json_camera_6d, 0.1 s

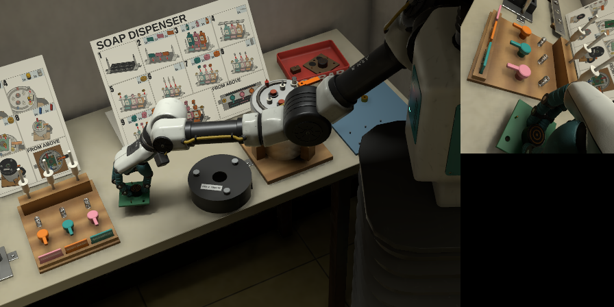R -220 83 1799, 8 72 69, -100 9 2, 20, tips 15 30 124, 24 64 125, 6 65 125, -10 42 56, -22 41 51. Base. Camera 2150, -7 -71 -70
{"arm": {"position": [-0.220, 0.083, 1.799], "rotation": [0.046, 0.687, -0.725, -0.996, 0.091, 0.024], "gripper": 0.020, "thumb": [0.015, 0.030, 0.124], "index": [0.024, 0.064, 0.125], "middle": [0.006, 0.065, 0.125], "ring": [-0.010, 0.042, 0.056], "little": [-0.022, 0.041, 0.051]}, "base": [0.000, 0.000, 0.000]}

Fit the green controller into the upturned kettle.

{"arm": {"position": [-0.215, 0.046, 1.799], "rotation": [0.028, 0.680, -0.733, -0.997, 0.074, 0.031], "gripper": 0.005, "thumb": [0.017, 0.055, 0.115], "index": [0.022, 0.052, 0.122], "middle": [0.006, 0.052, 0.120], "ring": [-0.010, 0.042, 0.056], "little": [-0.021, 0.041, 0.051]}, "base": [0.000, 0.000, 0.000]}
